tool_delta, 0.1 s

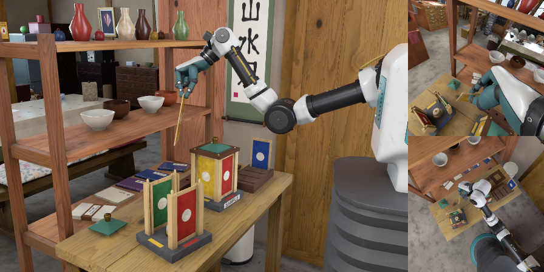R -70 198 1186, -17 92 -35, -93 -3 37, 0, tips 16 31 124, 21 44 123, 6 45 63, -10 43 56, -22 42 51. Base. Camera 640, 0 27 96, 100 -1 0

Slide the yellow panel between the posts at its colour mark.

R536494518508500480500t503511497i499492496m500499501r500499500l501499501
